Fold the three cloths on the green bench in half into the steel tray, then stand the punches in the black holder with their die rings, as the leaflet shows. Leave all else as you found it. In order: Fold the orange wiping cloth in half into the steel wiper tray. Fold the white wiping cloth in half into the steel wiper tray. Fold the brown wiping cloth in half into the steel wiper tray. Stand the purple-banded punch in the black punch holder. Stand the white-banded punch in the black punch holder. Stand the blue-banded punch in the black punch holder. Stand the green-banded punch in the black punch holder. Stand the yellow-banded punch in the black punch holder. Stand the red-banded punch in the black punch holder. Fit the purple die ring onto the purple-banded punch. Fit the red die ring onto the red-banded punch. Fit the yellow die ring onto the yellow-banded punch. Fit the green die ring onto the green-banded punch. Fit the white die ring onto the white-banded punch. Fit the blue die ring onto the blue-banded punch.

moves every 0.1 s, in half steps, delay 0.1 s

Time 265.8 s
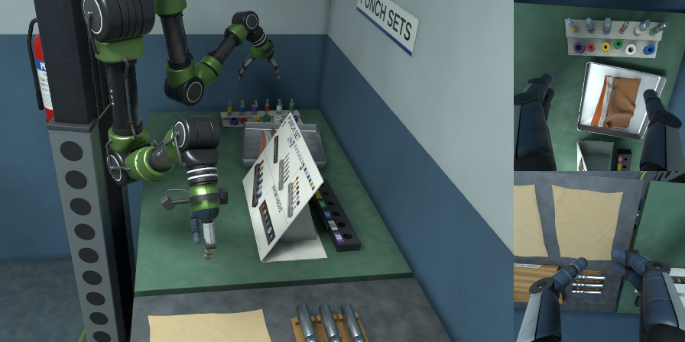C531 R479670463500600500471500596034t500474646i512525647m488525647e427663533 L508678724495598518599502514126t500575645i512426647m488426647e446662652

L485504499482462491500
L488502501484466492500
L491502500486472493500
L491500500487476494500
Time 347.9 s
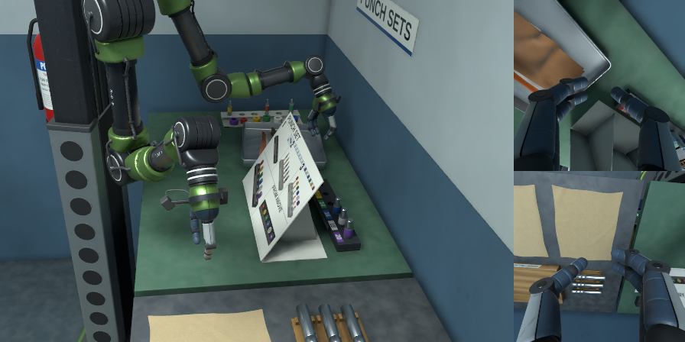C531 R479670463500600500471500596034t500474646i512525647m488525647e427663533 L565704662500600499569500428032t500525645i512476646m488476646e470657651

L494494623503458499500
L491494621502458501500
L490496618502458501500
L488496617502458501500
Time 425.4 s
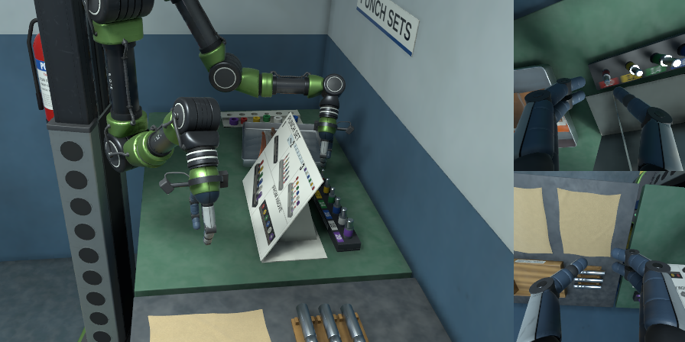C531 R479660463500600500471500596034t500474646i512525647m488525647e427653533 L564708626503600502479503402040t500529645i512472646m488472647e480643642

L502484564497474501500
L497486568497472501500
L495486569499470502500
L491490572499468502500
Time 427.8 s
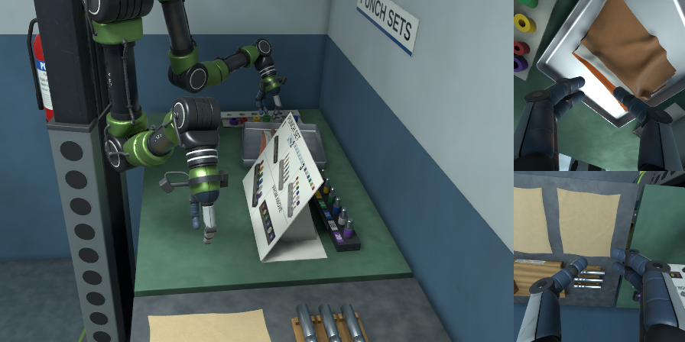C531 R479660463500600500471500596034t500474646i512525647m488525647e427653533 L518706706501600500566500425041t500529645i512471646m488471647e449652655

L422494575502474501500
L426496572500474500500
L430496572500476500500
L434498570500476500500
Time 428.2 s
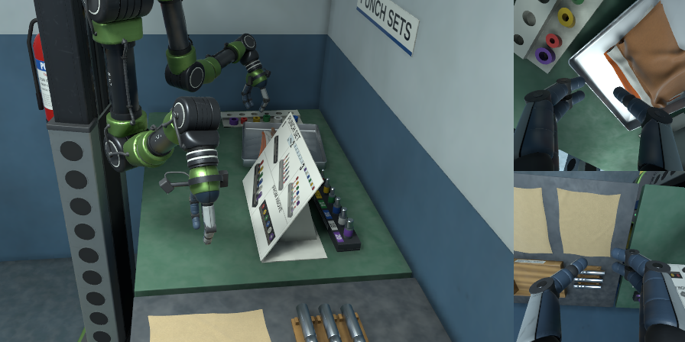C531 R479660463500600500471500596034t500474646i512525647m488525647e427653533 L505705719501600500576500435041t500529645i512471646m488471647e446652656

L437500567502478501500
L441504564501478503500
L444512563501478503500
L449520562502478501500
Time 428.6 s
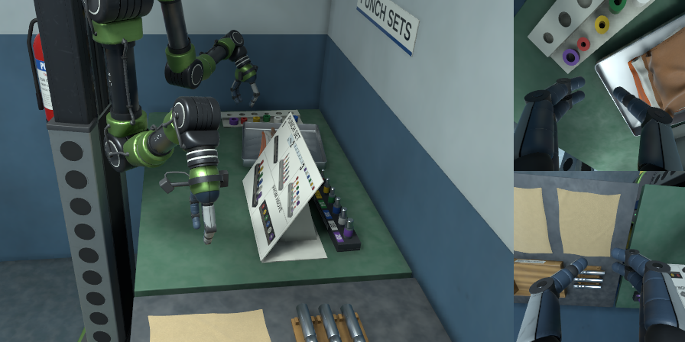C531 R479660463500600500471500596034t500474646i512525647m488525647e427653533 L495706730501600500584500446041t500529645i512471646m488471647e445651660

L454530555500478500500
L462534548500480500500
L473538540500484500500
L481538529502490501500
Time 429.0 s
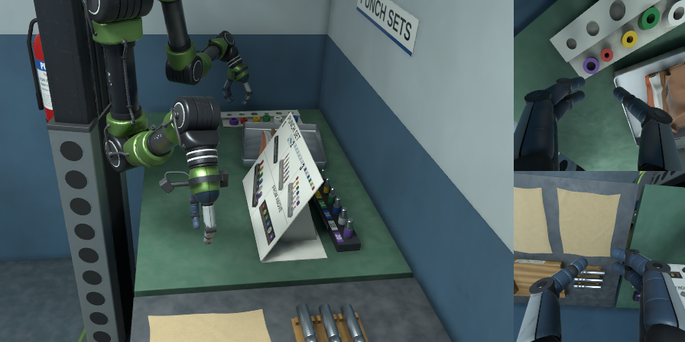C531 R479660463500600500471500596034t500474646i512525647m488525647e427653533 L488710739500600500590500456041t500529645i512471646m488471647e445650665

L491528518502494501500
hold
L497504501
hold
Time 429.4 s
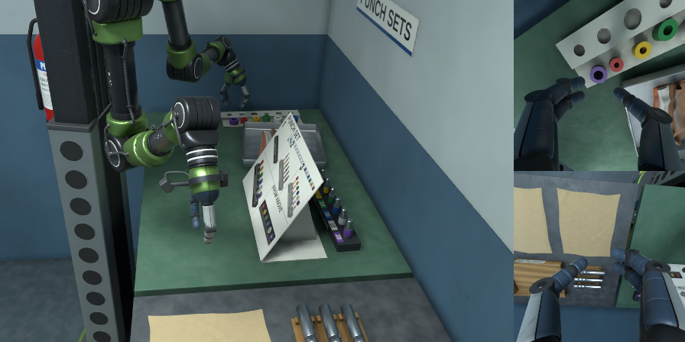C531 R479660463500600500471500596034t500474646i512525647m488525647e427653533 L486715743500600500592500461041t500529645i512471646m488471647e445649668

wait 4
L499498497
hold
hold
hold
L498500499
R498510499e500510500 L498510499e500510500
R498526499e500528500 L498526499e500528500
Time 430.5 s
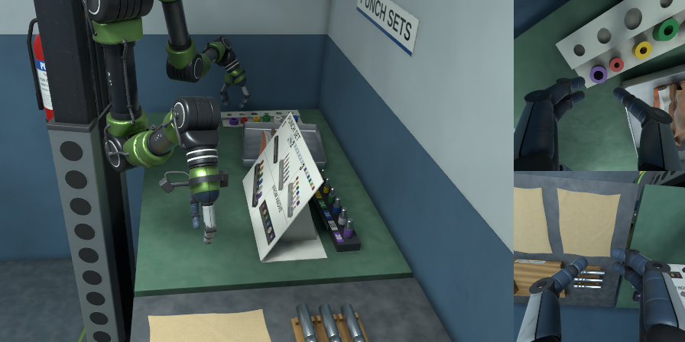C531 R479660463500600500471500596034t500474646i512525647m488525647e427653533 L486715743500600500592500461041t500529645i512471646m488471647e445649668

R498544499e500544500 L498542499e500544500
R498552499e500554500 L498550499e498554499
R498548499e501550498 L498546499e498550499
R496534498e501536498 L498532499e498536499
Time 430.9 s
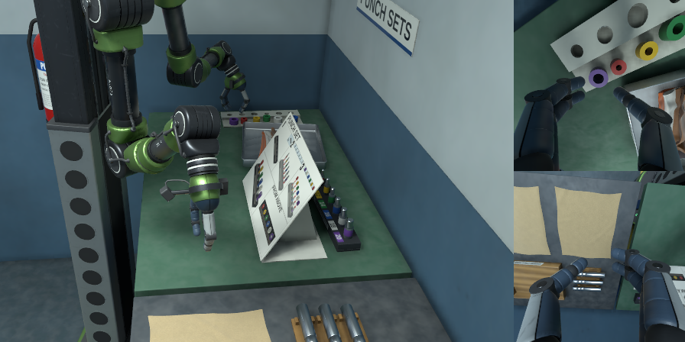C531 R479666463500600500471500596034t500474646i512525647m488525647e427659533 L486721743500600500592500461041t500529645i512471646m488471647e445655668

hold
hold
hold
R498500499
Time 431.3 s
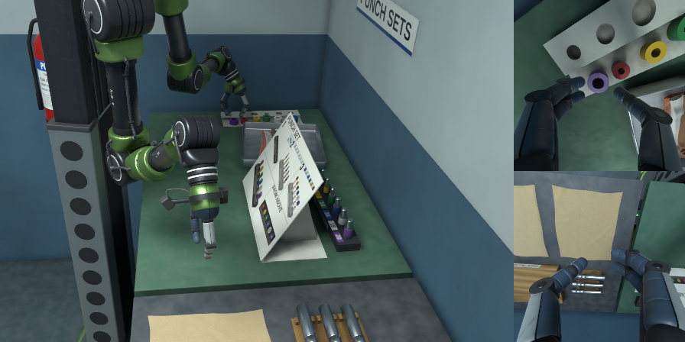C531 R479670463500600500471500596034t500474646i512525647m488525647e427663533 L486725743500600500592500461041t500529645i512471646m488471647e445659668

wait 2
L498500499
L498504499
L498508499
L498512499
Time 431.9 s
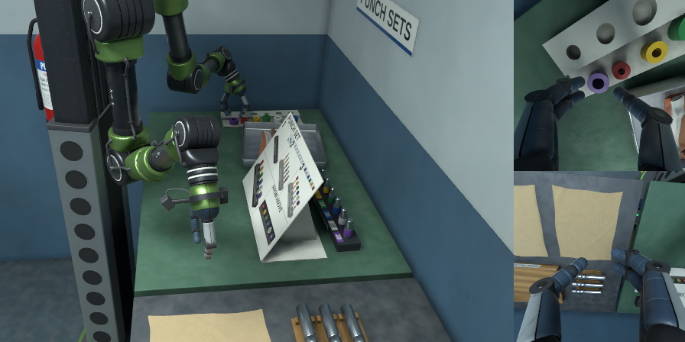C531 R479670463500600500471500596034t500474646i512525647m488525647e427663533 L486726743500600500592500461041t500529645i512471646m488471647e445659668

L498512499
L498514499
L498514499
L498514499
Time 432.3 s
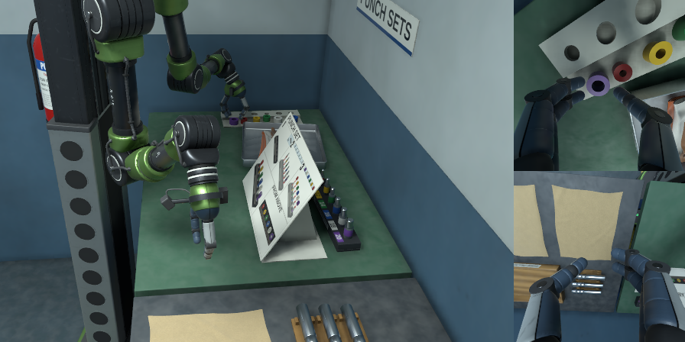C531 R479670463500600500471500596034t500474646i512525647m488525647e427663533 L486728743500600500592500461041t500529645i512471646m488471647e445659668

L498514499
L498514499
L498514499
L498512499
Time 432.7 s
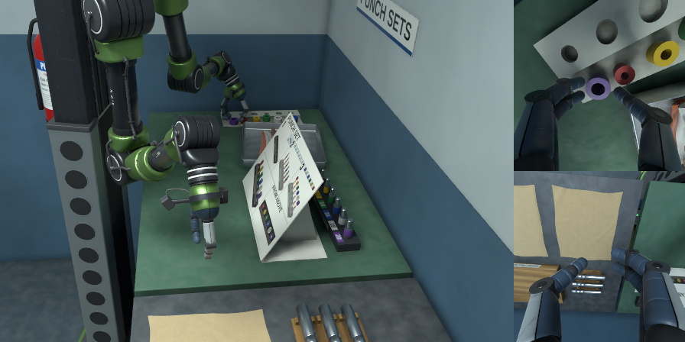C531 R479670463500600500471500596034t500474646i512525647m488525647e427663533 L486731743500600500592500461041t500529645i512471646m488471647e445659669

L498512499499498497500
hold
hold
L498500499500500500500
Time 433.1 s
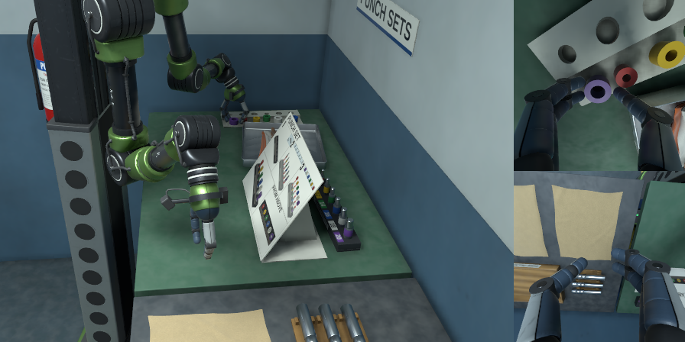C531 R479670463500600500471500596034t500474646i512525647m488525647e427663533 L486733743501600500592499461041t500529645i512471646m488471647e445659669

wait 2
Lt500495500i500504500m500505500
hold
Lt500495500i500504500m500505500
Lt500495500i500504500m500505500
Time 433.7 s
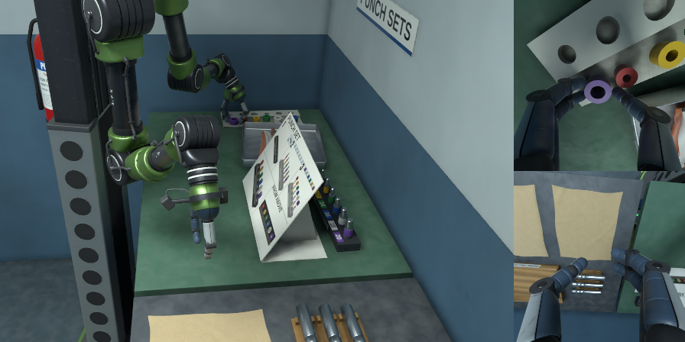C531 R479670463500600500471500596034t500474646i512525647m488525647e427663533 L486733743500600500592500461034t500526645i512474646m488474647e445659669

Lt500499500i500501500m500502500
Lt500494498i500504499m500505498
Lt500489496i500508498m500509497
Lt500487495i500510497m500510496
Lt500488496m500510497
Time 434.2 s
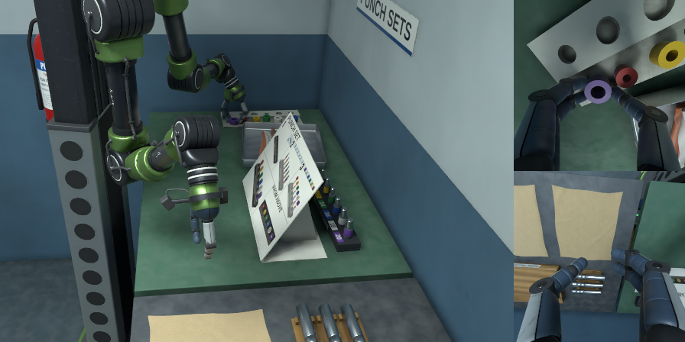C531 R479670463500600500471500596034t500474646i512525647m488525647e427663533 L486733743500600500592500461030t500523645i512475646m488476647e445659669

Li500510497m500511497
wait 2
L498490499
L498484499
L498476499502500501500
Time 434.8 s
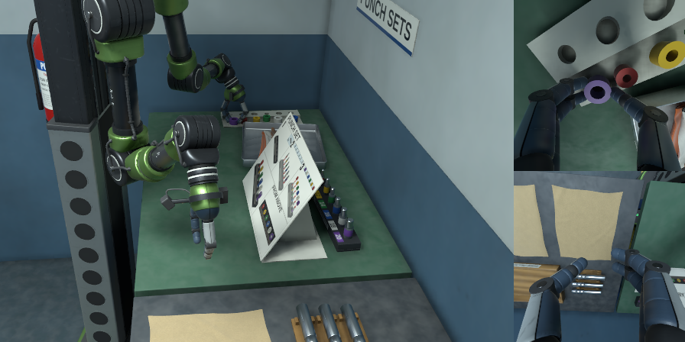C531 R479670463500600500471500596034t500474646i512525647m488525647e427663533 L486733743500600500592500461029t500523645i512476646m488477646e445659669

L498472499
L498468499
L498466499
L498468499
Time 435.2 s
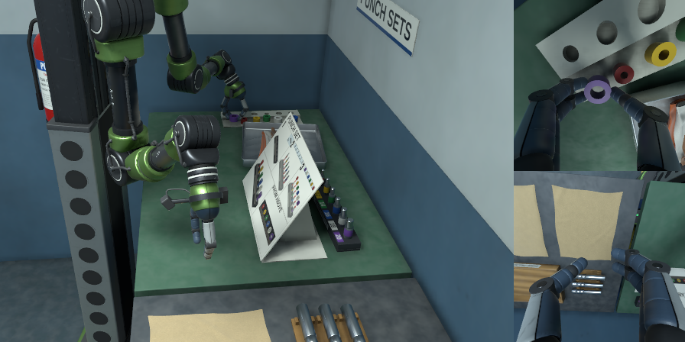C531 R479670463500600500471500596034t500474646i512525647m488525647e427663533 L486729743500600500592500461029t500523645i512476646m488477646e445659668

L499474497
L499482497
hold
hold
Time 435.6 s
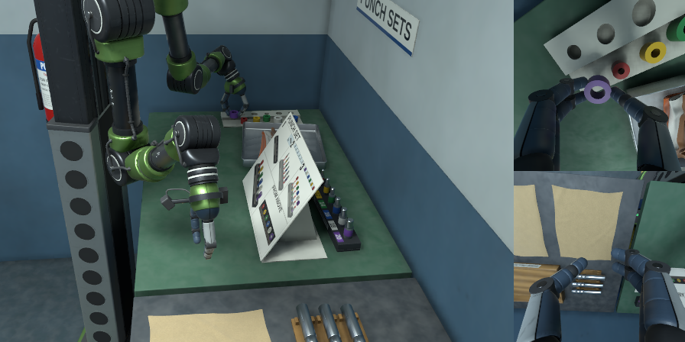C531 R479670463500600500471500596034t500474646i512525647m488525647e427663533 L486725743500600500592500461029t500523645i512476646m488477646e445659667

hold
hold
L503484490500504500500
L507470481500506500500
L513460473498510499500
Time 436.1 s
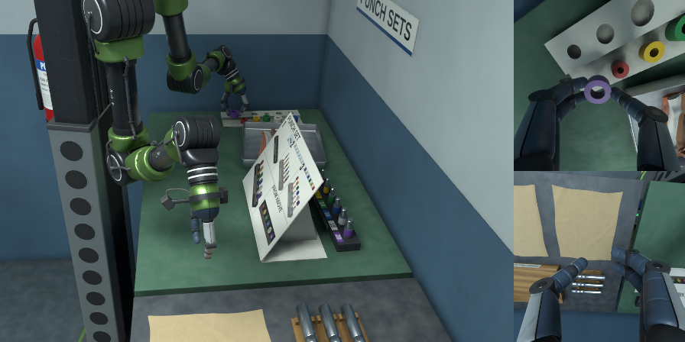C531 R479670463500600500471500596034t500474646i512525647m488525647e427663533 L486724743500600500592500461029t500523645i512476646m488476646e445660667

L518458469498510499500
L523460467498512499500
L530464466500512500500
L538468465500514500500
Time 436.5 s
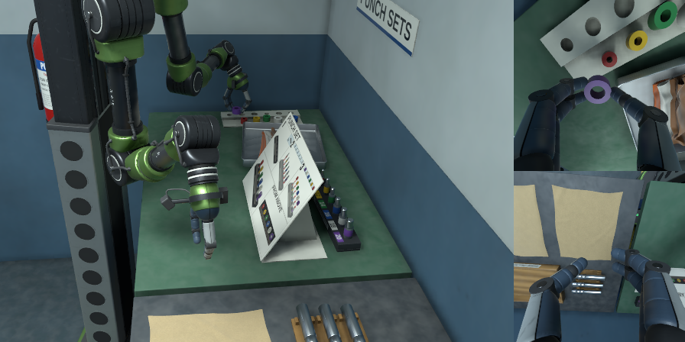C531 R479670463500600500471500596034t500474646i512525647m488525647e427663533 L489718738500600500590500456029t500523645i512476646m488477646e445660665

L545470464500514500500
L553472462500514500500
L560472461498514499500
L566474457498516499500
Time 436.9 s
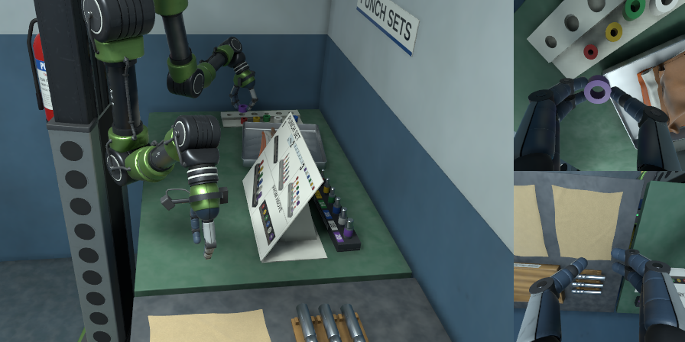C531 R479670463500600500471500596034t500474646i512525647m488525647e427663533 L496713733500600500586500449029t500523645i512476646m488477646e446661663

L570476454499516497500
L572478451501516498500
L573480449501518498500
L573482447500518500500
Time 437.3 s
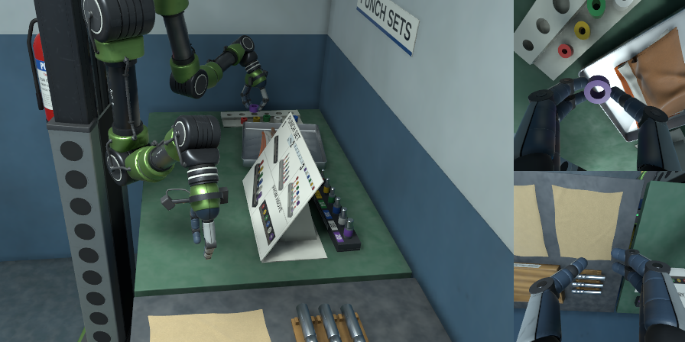C531 R479670463500600500471500596034t500474646i512525647m488525647e427663533 L508709726500600500581500442029t500523645i512476646m488477646e449660662

L573484445500520500500
L573484440498520499500
L574484437498522499500
L574484432498522499500
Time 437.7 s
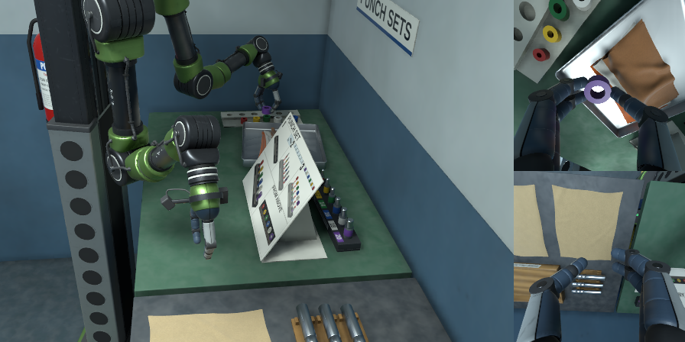C531 R479670463500600500471500596034t500474646i512525647m488525647e427663533 L520707717500600500575500433029t500523645i512476646m488477646e453660662

L576486429501522498500
L573488425501522498500
L573488422500524500500
L572488420498524499500
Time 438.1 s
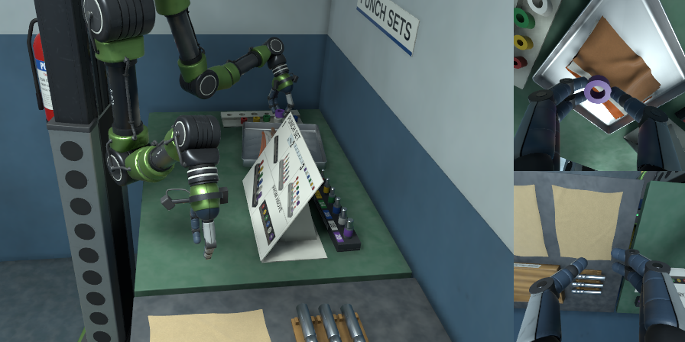C531 R479670463500600500471500596034t500474646i512525647m488525647e427663533 L532705706500600500566500425029t500523645i512476646m488477646e458659661

L571490417498524499500
L567492415498524499500
L565494414501524498500
L560494412501524498500
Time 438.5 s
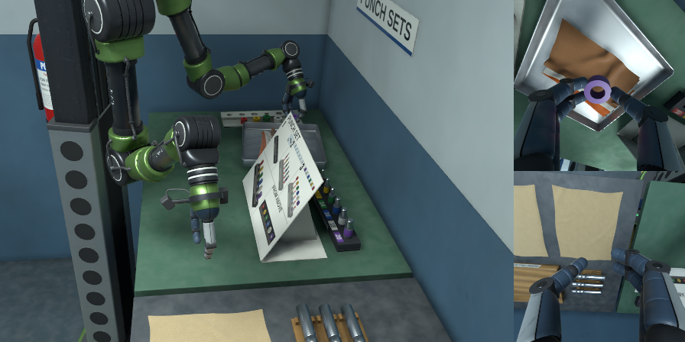C531 R479670463500600500471500596034t500474646i512525647m488525647e427663533 L544704693500600500555500416029t500523645i512476646m488477646e463658659

L557496408498524499500
L551496403498524499500
L548496399498524499500
L542498394500524500500
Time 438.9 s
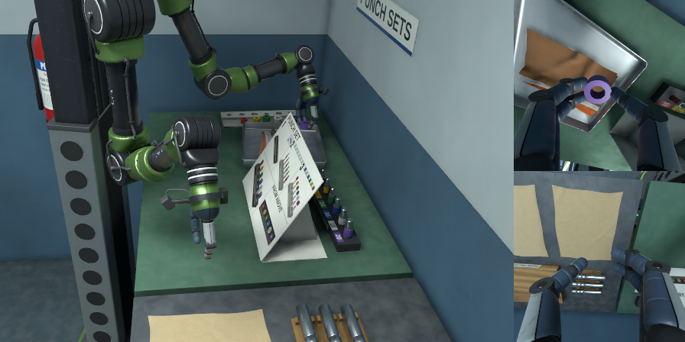C531 R479670463500600500471500596034t500474646i512525647m488525647e427663533 L554703678500600500543500410029t500523645i512476646m488477646e469656657

L540498390500524500500
L533496389498524499500
L529498389498524499500
L523498388498520499500
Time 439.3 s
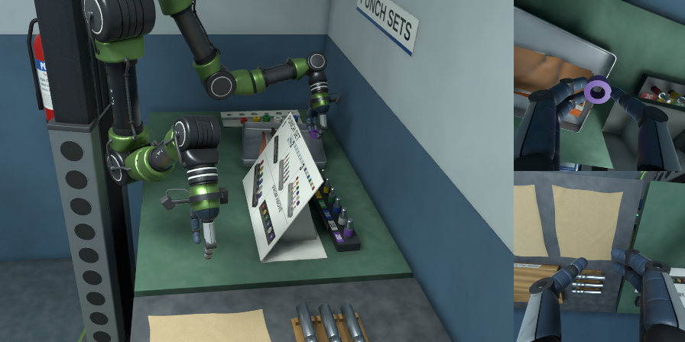C531 R479670463500600500471500596034t500474646i512525647m488525647e427663533 L561703661500600500530500405029t500523645i512476646m488477646e474655653

L518498388501516498500
L513498390500512500500
L508500390498508499500t500489497i500511497
L504500390498506499500
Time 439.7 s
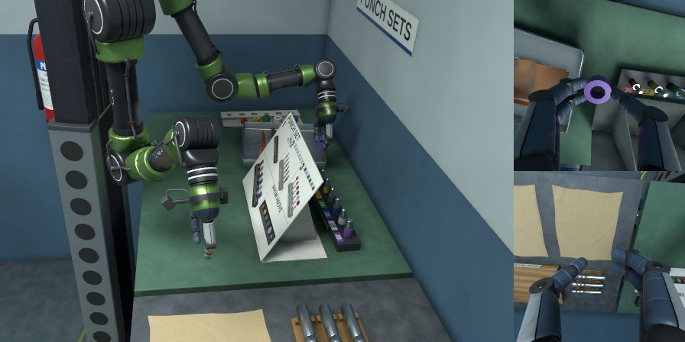C531 R479670463500600500471500596034t500474646i512525647m488525647e427663533 L565703643500600500521500402029t500523645i512476646m488477646e476655647

L502502389498506499500
L501502391
L503502392498504499500
L505500393
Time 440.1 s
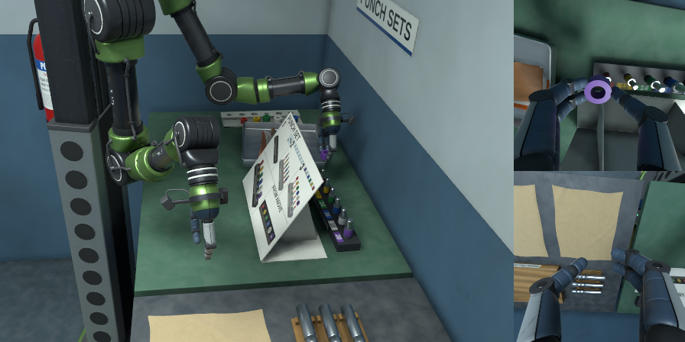C531 R479670463500600500471500596034t500474646i512525647m488525647e427663533 L566704625500600500517500401029t500523645i512476646m488477646e477655642

L508500394
L509500397
L510500400500498500500
L512500401
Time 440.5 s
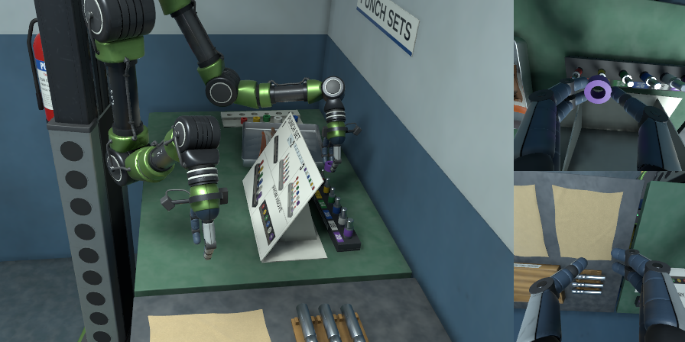C531 R479670463500600500471500596034t500474646i512525647m488525647e427663533 L567705607500600500516500401029t500523645i512476646m488477646e479653636

L512500401
L512500405499496497500
L513500408
L511500411
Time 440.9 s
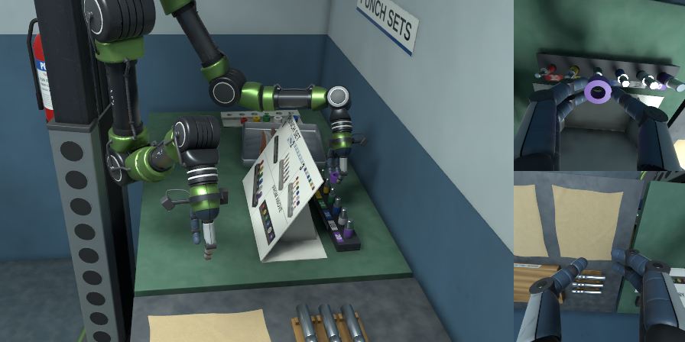C531 R479670463500600500471500596034t500474646i512525647m488525647e427663533 L570705591499600500517500402029t500523645i512476646m488477646e483651630

L512500414498498499500
L511500416
L511500420500498500500
L509500424500498500500
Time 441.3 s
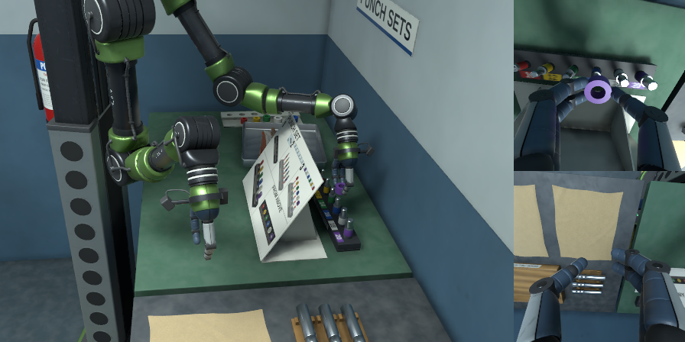C531 R479670463500600500471500596034t500474646i512525647m488525647e427663533 L572706577500600500519500402029t500523645i512476646m488477646e487647624

L509500428
L506502434498498499500
L506502438
L506504443
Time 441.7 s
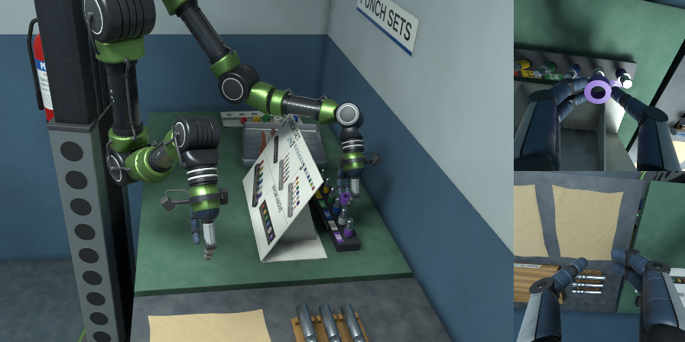C531 R479670462500600500471500596034t500474646i512525647m488525647e427663533 L574706564500600500520500402029t500523645i512476646m488477646e492642617

L506508447500498500500
L505514451
L503518459
L500514473
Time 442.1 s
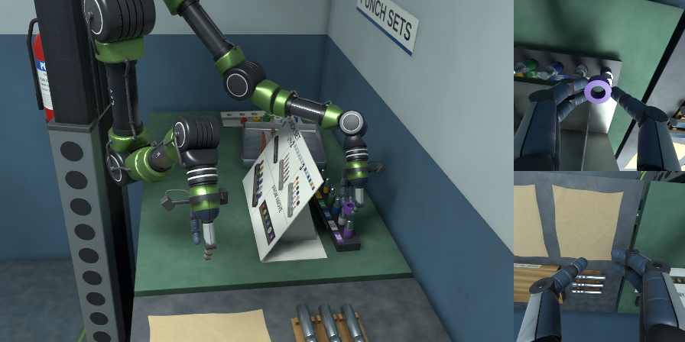C531 R479670462500600500471500596034t500474646i512525647m488525647e427663533 L575708555499600500521500402029t500523645i512476646m488477646e496636611

hold
L497500496
hold
hold
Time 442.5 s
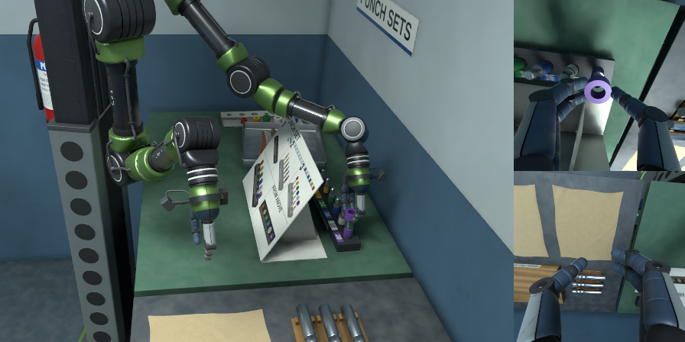C531 R479670462500600500471500596034t500474646i512525647m488525647e427663533 L576710551500600500521500402029t500523645i512476646m488477646e498633609

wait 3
L498498504
hold
hold
L498496504
hold
hold
L498498504
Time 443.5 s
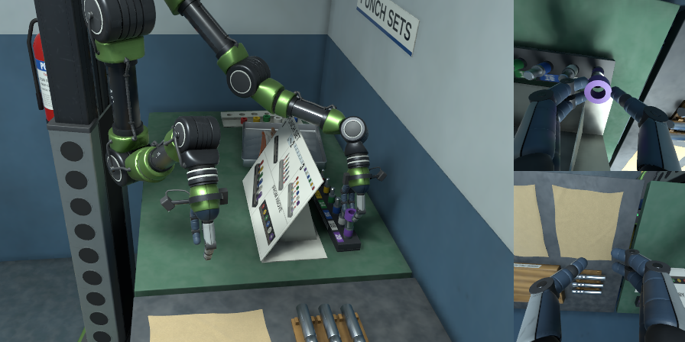C531 R479670462500600500471500596034t500474646i512525647m488525647e427663533 L576710552500600500521500402029t500523645i512476646m488477646e498633609

L497500505
L497502505
L497506505
L497506505
L498506504
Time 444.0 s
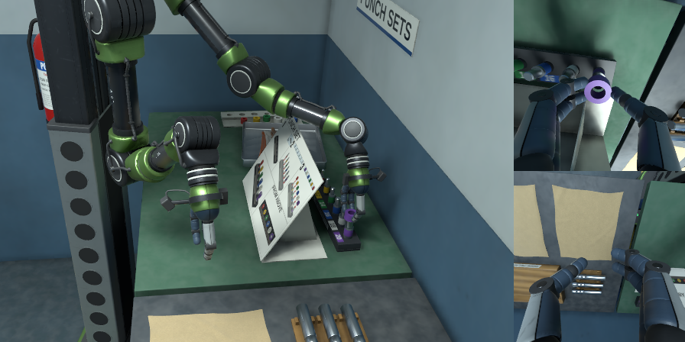C531 R479670462500600500471500596034t500474646i512525647m488525647e427663533 L576711552500600500521500402029t500523645i512476646m488477646e498633609

L498504504
L496504503
L496506503
L497506501
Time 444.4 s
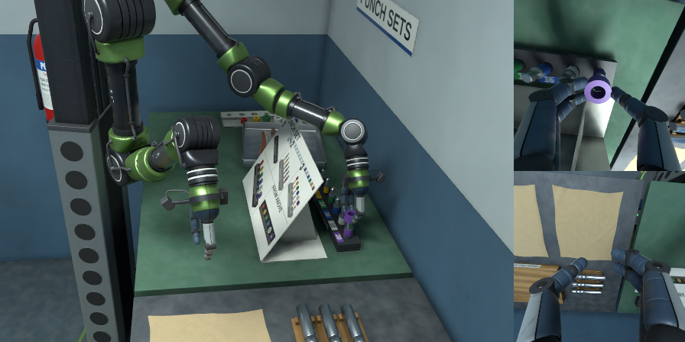C531 R479670462500600500471500596034t500474646i512525647m488525647e427663533 L576712552500600500521500402029t500523645i512476646m488477646e498633609

L497506501
L499504502
L498504504
L498504504
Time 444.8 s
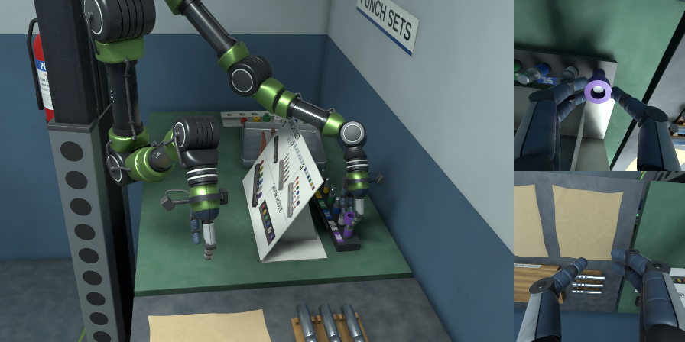C531 R479670462500600500471500596034t500474646i512525647m488525647e427663533 L576714552500600500521500402029t500523645i512476646m488477646e499632609

L496504503
L496506503
L496506503
L499506502
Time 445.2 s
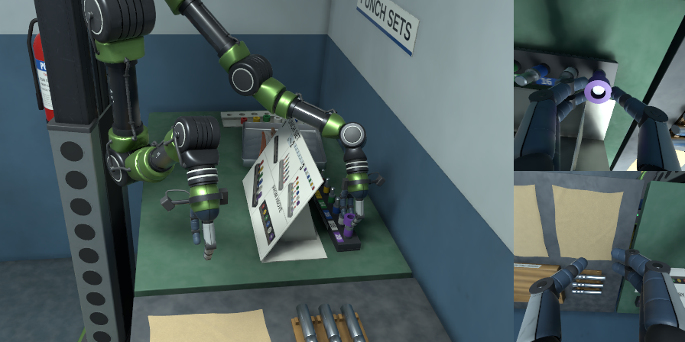C531 R479670462500600500471500596034t500474646i512525647m488525647e427663533 L576715552500600500521500402029t500523645i512476646m488477646e499632608

L499506502
L496506503
L496504503
L496504503
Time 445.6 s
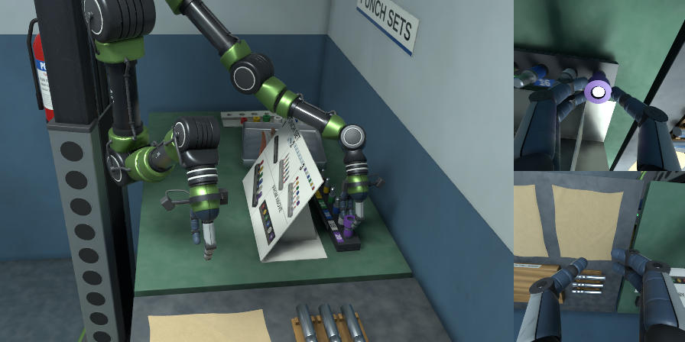C531 R479670462500600500471500596034t500474646i512525647m488525647e427663533 L576716552500600500521500402029t500523645i512476646m488477646e501630608

L496504503
L498504504
L498504504
L498506504
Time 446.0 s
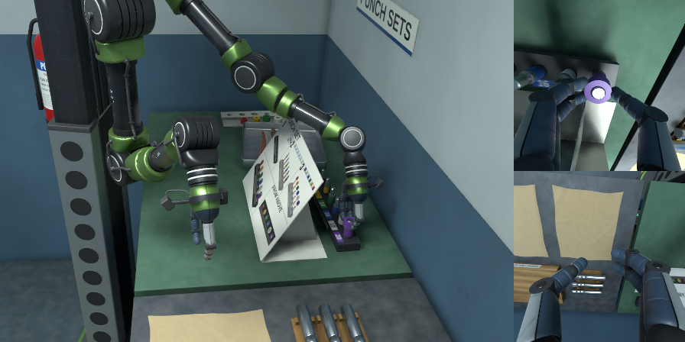C531 R479670462500600500471500596034t500474646i512525647m488525647e427663533 L576718552500600500521500402029t500523645i512476646m488477646e501629608

L496506503
L496506503
L496496503
hold
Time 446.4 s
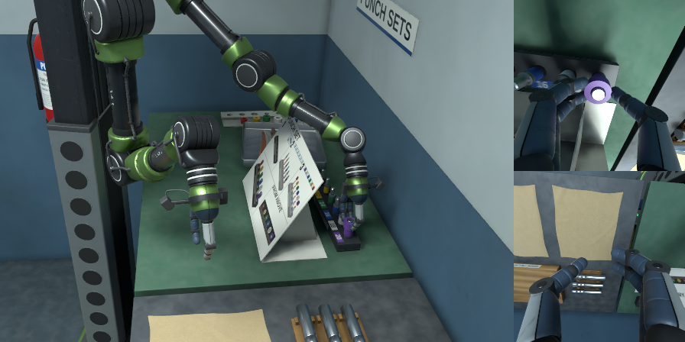C531 R479670463500600500471500596034t500474646i512525647m488525647e427663533 L576718552500600500521500402029t500523645i512476646m488477646e502628607

hold
hold
hold
hold
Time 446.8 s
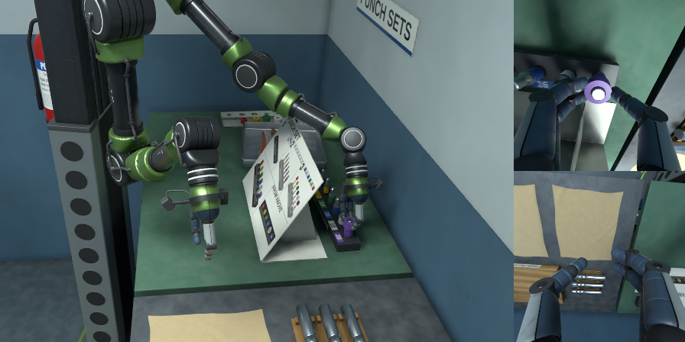C531 R479670462500600500471500596034t500474646i512525647m488525647e427663533 L576718552500600500521500402029t500523645i512476646m488477646e502628607

L496498503t500491497i500509497m500508498
L496498503t500497499i500503499m500503499
Lt500501500i500499500m500499500
Lt500502500i500498500m500498500
Lt500503500i500497500m500497500
hold
Lm500498500
Lt500502500
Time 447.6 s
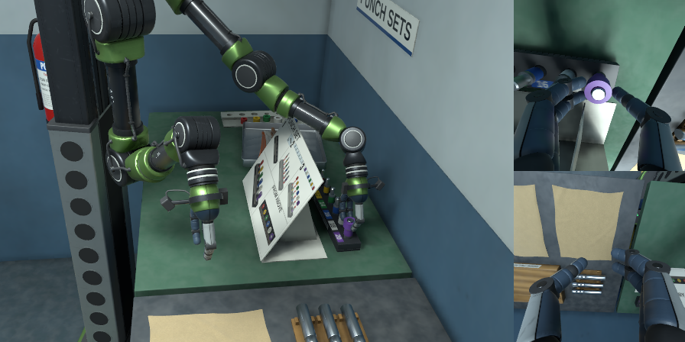C531 R479670462500600500471500596034t500474646i512525647m488525647e427663533 L576718552500600500521500402037t500527645i512473646m488473646e502628607

Lm500499500
Lm500499500
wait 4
L496496503
hold
hold
hold
